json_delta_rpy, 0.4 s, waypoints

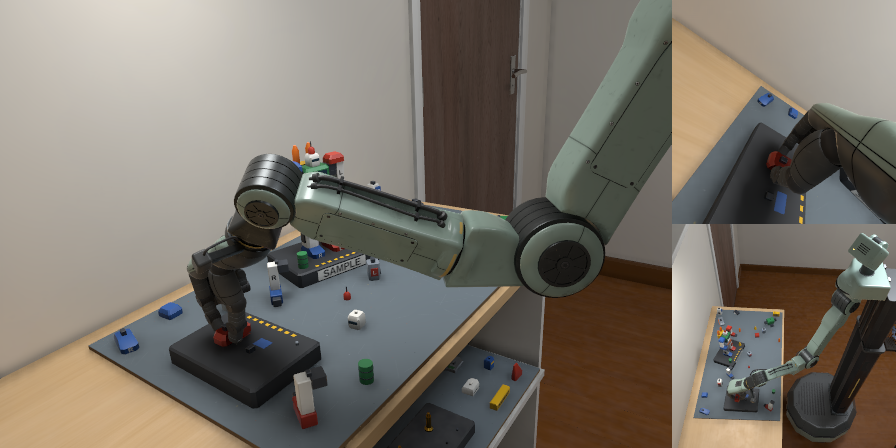R 620 306 61, 3 -1 -100, 99 -12 3, 11, tips 19 33 149, 21 73 150, 8 54 76, -14 51 68. Base. Camera 34 723 476, 60 -71 -36, -78 -62 -8

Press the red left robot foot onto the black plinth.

{"arm": {"position": {"x": 0.0, "y": 0.1, "z": -5.1}, "grip": 0.00, "thumb": {"thumb_x": 2.4, "thumb_y": 21.7, "thumb_z": -6.3}, "index": {"index_x": 2.9, "index_y": -19.2, "index_z": -6.7}, "middle": {"middle_x": 0.0, "middle_y": 0.0, "middle_z": -0.1}, "ring": {"ring_x": 0.0, "ring_y": 0.0, "ring_z": -0.1}}}
